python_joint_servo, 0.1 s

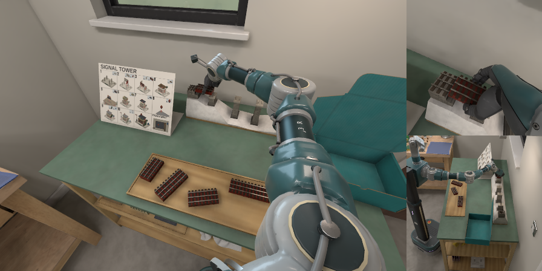R joints 85 63 -90 56 65 -48 69, 671 -578 158, 30 16 -94, 51 -86 2, 43, tips 18 18 124, 24 76 125, 7 77 125, -10 43 56, -22 42 51. Torso joints 723. Base. Head -42 46. Camera 114 -60 606, 52 -46 -72, -67 -74 0
arm.servo_j([1.475, 1.106, -1.573, 0.978, 1.140, -0.841, 1.208])
arm.gripper.move(0.043)
arm.move_thumb(0.018, 0.018, 0.124)
arm.move_index(0.024, 0.076, 0.125)
arm.move_middle(0.007, 0.077, 0.125)
arm.move_ring(-0.010, 0.043, 0.056)
arm.move_little(-0.022, 0.042, 0.051)
torso.move(0.723)
base.move(0.000, 0.000, 0.000)
head.move(-0.733, 0.801)

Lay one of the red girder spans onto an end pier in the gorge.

arm.servo_j([1.470, 1.100, -1.573, 0.969, 1.142, -0.837, 1.196])
arm.gripper.move(0.028)
arm.move_thumb(0.020, 0.037, 0.120)
arm.move_index(0.023, 0.062, 0.123)
arm.move_middle(0.006, 0.073, 0.124)
arm.move_ring(-0.011, 0.042, 0.056)
arm.move_little(-0.021, 0.041, 0.051)
